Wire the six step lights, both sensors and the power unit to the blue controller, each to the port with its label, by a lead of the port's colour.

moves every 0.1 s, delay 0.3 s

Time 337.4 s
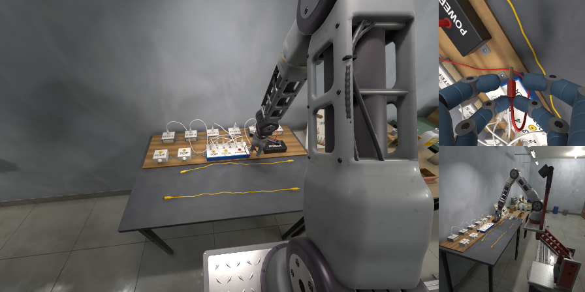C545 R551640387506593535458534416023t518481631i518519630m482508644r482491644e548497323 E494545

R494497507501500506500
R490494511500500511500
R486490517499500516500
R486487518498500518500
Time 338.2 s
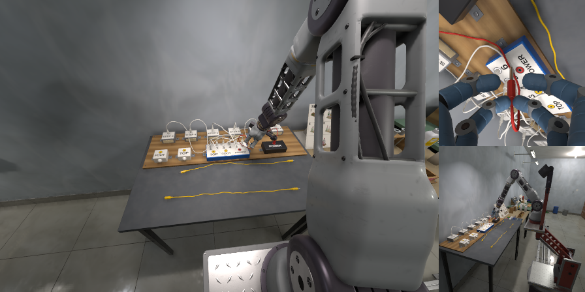C545 R542634397475591534449518416023t518481631i518519630m482508644r482491644e554498324 E494545

R492523507496500508500
R492527505
R495523502499500501500
R497513501
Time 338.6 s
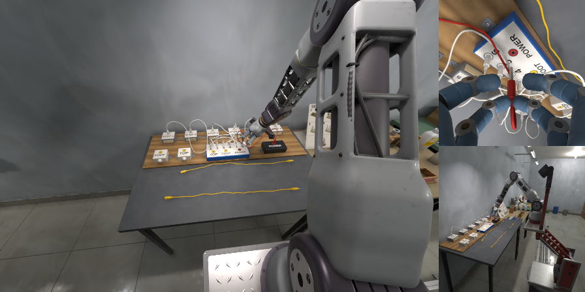C545 R537637400459587527448501415023t518481631i518519630m482508644r482491644e558505330 E494545

hold
hold
hold
hold
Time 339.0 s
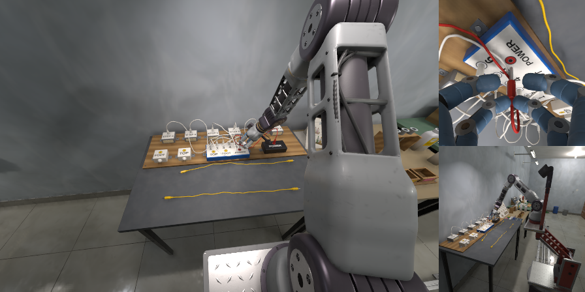C545 R536644401458587526448500415023t518481631i518519630m482508644r482491644e558510334 E494545

hold
R501503500
R502507500
R502508500
R501506500
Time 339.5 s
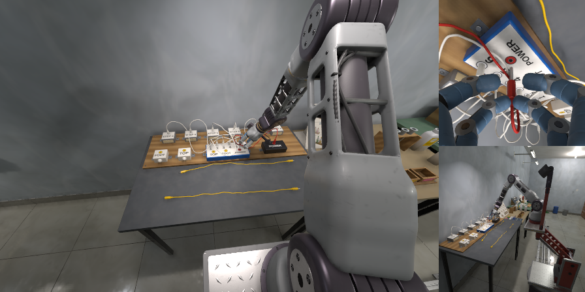C545 R536644401458587526448500415023t518481631i518519630m482508644r482491644e558510334 E494545

R500505500
R500505500
R500505500
R500506500
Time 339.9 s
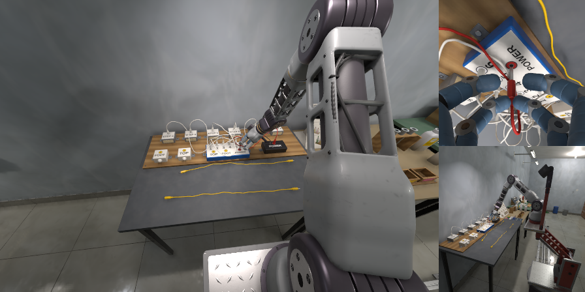C545 R536647401458587526448500415023t518481631i518519630m482508644r482491644e558512335 E494545

R499508500499500500500
R499508500
R500507500
R500508500
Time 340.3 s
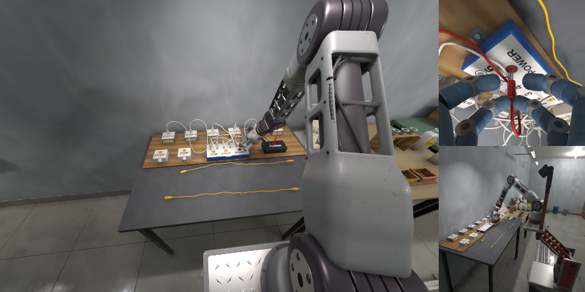C545 R537649401458587526448500415023t518481631i518519630m482508644r482491644e558514337 E494545

R500509500
R500509499
R500511499
R499512499
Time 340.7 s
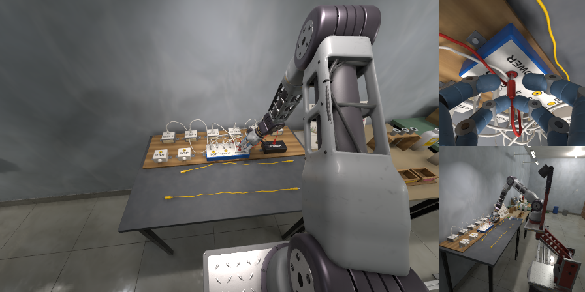C545 R536652401458587525448499415023t518481631i518519630m482509644r482491644e559516338 E494545

R499512499
R500512499
R500515499
R499514499
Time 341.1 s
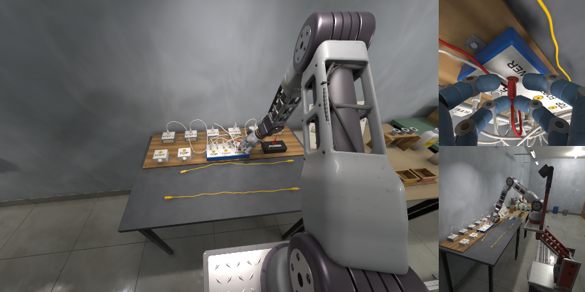C545 R536654401458587526448500415023t518481631i518519630m482509643r482491643e559518339 E494545

hold
R499512498
R499505498
R499497498
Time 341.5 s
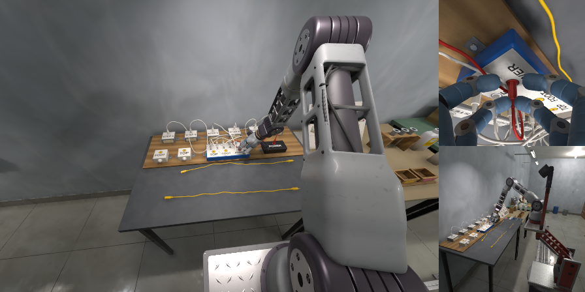C545 R536656402457586526448500415023t518481631i518519630m482510642r482492642e559519340 E494545

R499496498499500498500
hold
R500498500r500517491
hold
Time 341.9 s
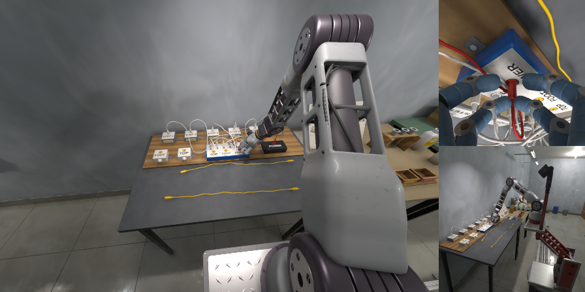C545 R536655401458587525448499415023t518481631i518519630m482509643r482491644e559517339 E494545

Rm500504499r500497499
Rm500510499r500490499
Rm500511498r500489498
Rm500509501r500490501
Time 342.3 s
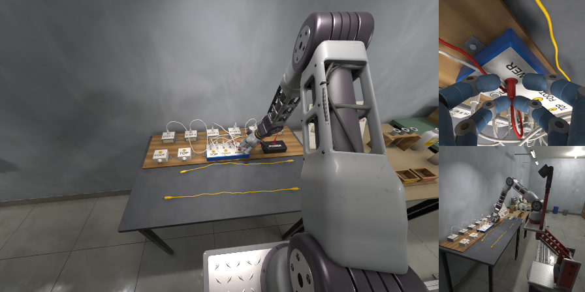C545 R536655401459587525448500415023t518481631i518519630m482508643r482491644e558517339 E494545

Rm500500503r500500503
Rm500495503r500506503
Rm500494503r500507503
hold
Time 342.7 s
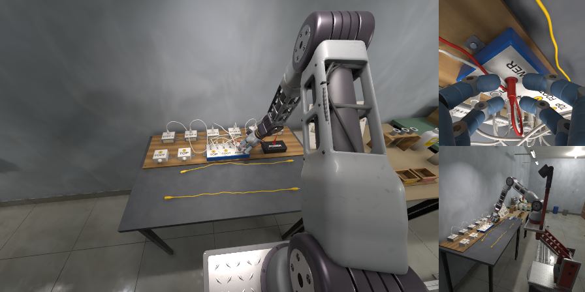C545 R536654401458587525448500415023t518481631i518519630m482519642r482480643e558517339 E494545

hold
Rm500499501
hold
hold
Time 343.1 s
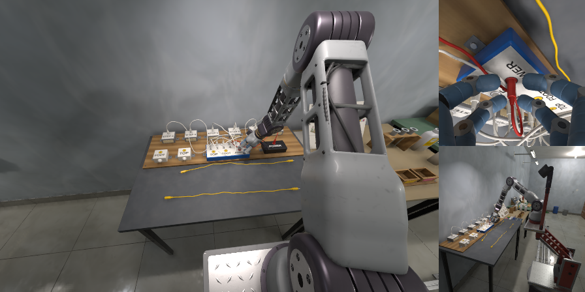C545 R536654401458587525448500415023t518481631i518519630m482513646r482487647e558517339 E494545

hold
R504492498
R508481496
R512470494
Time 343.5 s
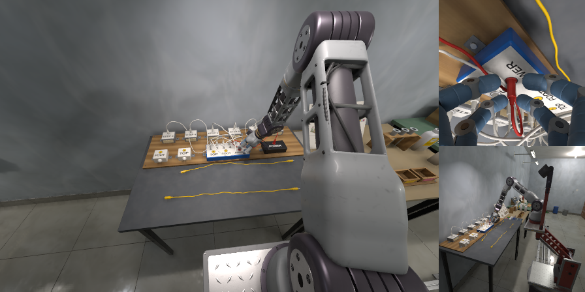C545 R536654401458587525448500415022t518481631i518519630m482513647r482487647e558517339 E494545

R512465493
R510467494
R507474496500500499500
R508483495502499495500
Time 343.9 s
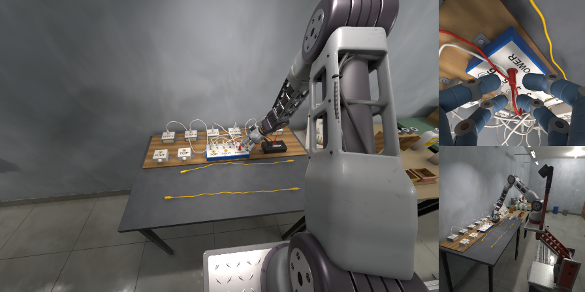C545 R541643398458587526448500415022t518481631i518519630m482513647r482487647e561508332 E494545

R512491493505498490500
R514501492506497486500
R515508491506497484500
R517511488505496483500
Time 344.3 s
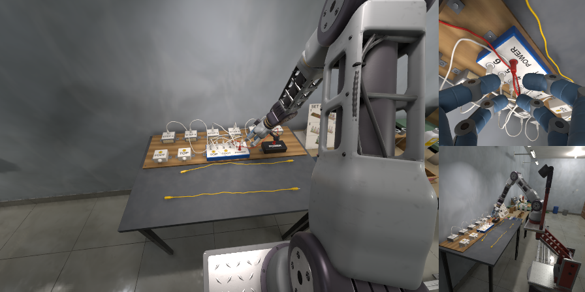C545 R545635396465589528449507414022t518481631i518519630m482513647r482487647e560501326 E494545

R519510486503496482500
R519509485502496482500
R519509486501496482500
R521508487500496482500
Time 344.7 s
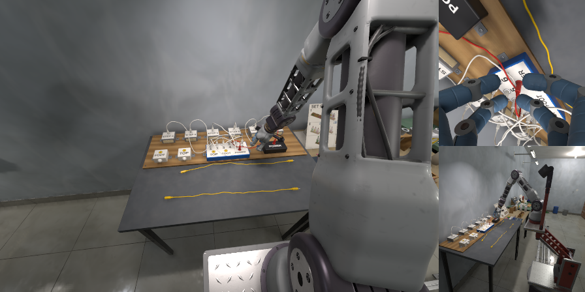C545 R553639391486593534458525413022t518481631i518519630m482513647r482487647e557498324 E494545

R522508489499496482500
R522508490499496482500
R522507493498496482500
R522506496497496482500
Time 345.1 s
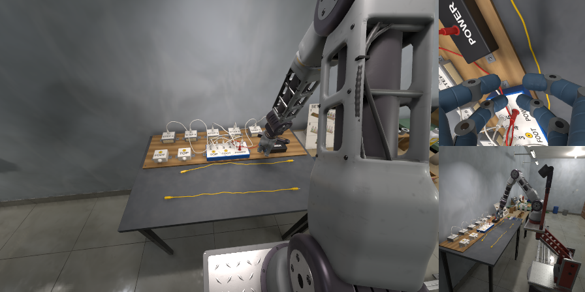C545 R563642386509593535472536411022t518481631i518519630m482513647r482487647e555498324 E494545

R523506498497497482500
R523506500496497482500
R522506502496497483500
R521506504495497483500
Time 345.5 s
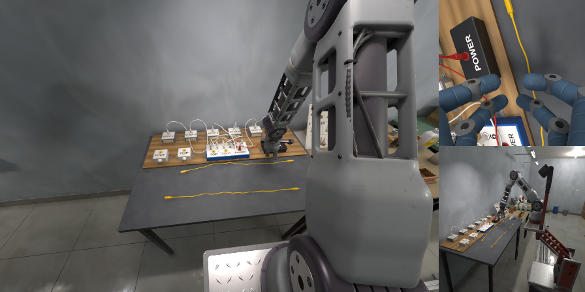C545 R574645384531589532487538408022t518481631i518519630m482513647r482487647e553501327 E494545

R521506506494497482500
R520507507494497482500
R519507507494498483500
R518507507493499484500
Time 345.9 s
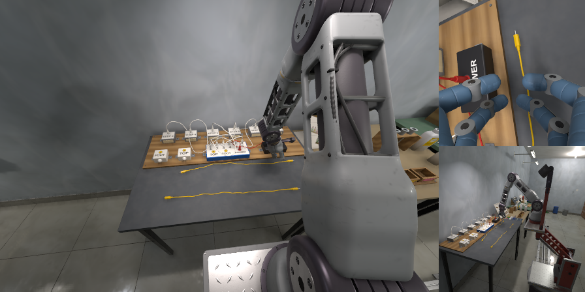C545 R584647385552581528501532405022t518481631i518519630m482513647r482487647e551508333 E494545

R516507507492499484500
R515507505491499484500
R514507502491499484500
R512511500491500485500
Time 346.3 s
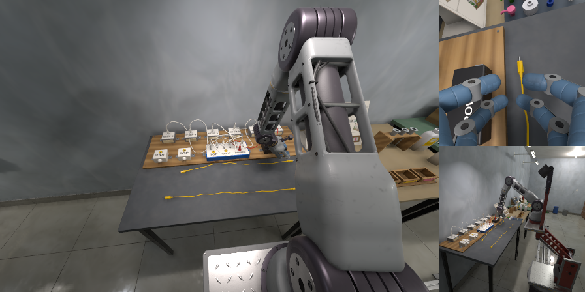C545 R592650388570568521510520403022t518481631i518519630m482513647r482487647e549519341 E494545

R509515500491500486500
R505519499493500490500
R502520499497500495500
R501513500
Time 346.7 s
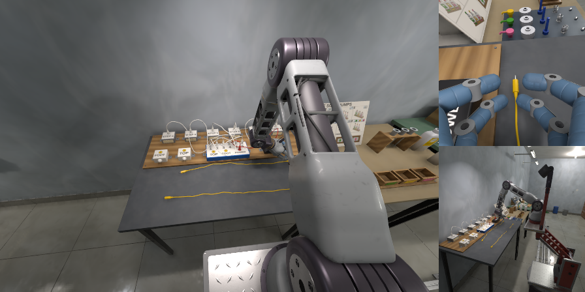C545 R598654388583554513513504401022t518481631i518519630m482513647r482487647e547532347 E494545

hold
R500500500500500500500
R500500500
R501500500
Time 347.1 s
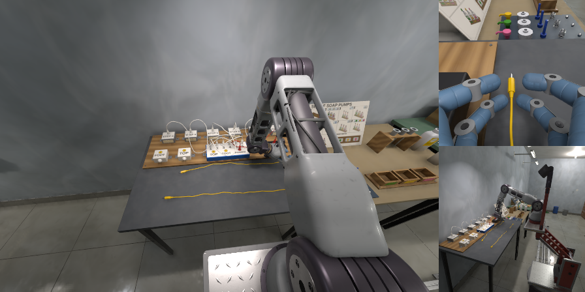C545 R599659388586550511513500401022t518481631i518519630m482513647r482487647e547539350 E494545

R505502501499497504500
R509506501499494507500
R512509502498493509500
R512512502498493509500
R509513501499495506500
R504512500
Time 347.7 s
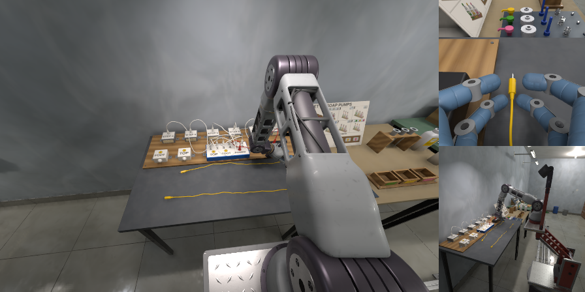C545 R601661389582556516519500402022t518481631i518519630m482513647r482487647e552536349 E494545

R503508501
R503503500
R502501500
Rm500501500
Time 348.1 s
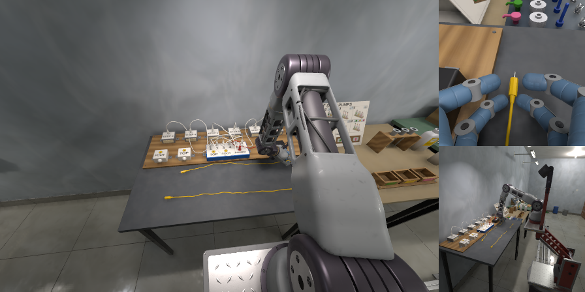C545 R604667389576562519524500403022t518481631i518519630m482513647r482487647e556538350 E494545

hold
Rm500502500
Rm500503501r500499501
Rm500496501r500505501
Rm500491501r500509501
Rm500490501r500510501
Rm500488499r500513498
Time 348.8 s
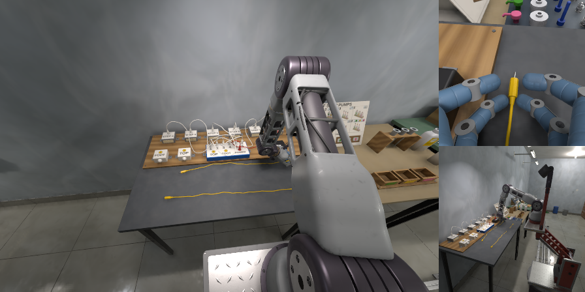C545 R605667390576562519524500403023t518481631i518519630m482513646r482488646e556538350 E494545

Rm500487497r500512496
Rm500486493r500511494
Rm500491495r500505496
Rm500496496r500501497
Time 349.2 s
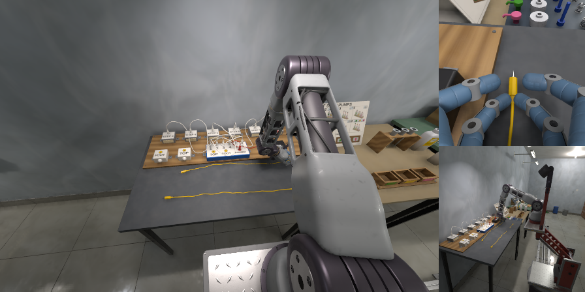C545 R605666390576562519524500403022t518481631i518519630m482509650r482492650e556538349 E494545

Rm500498497r500500497
Rm500500497r500500497
Rm500499496r500503496
Rr500505496
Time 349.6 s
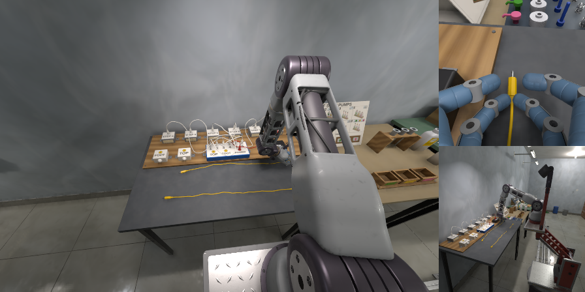C545 R605667390576562519524500403022t518481631i518519630m482509648r482490648e556538350 E494545

Rm500497498r500508498
Rm500495500r500509500
Rm500487495r500516493
Rm500480489r500518489
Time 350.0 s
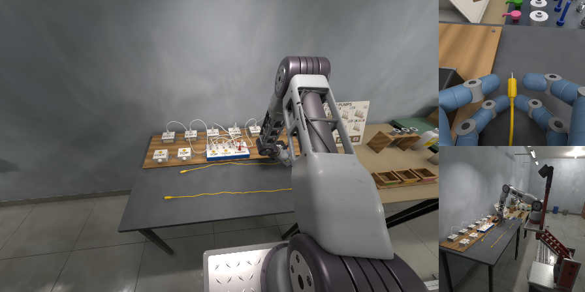C545 R605667389576562519524500403022t518481631i518519630m482510645r482491644e556538350 E494545

hold
hold
R500500500500499500500
Rm500482490
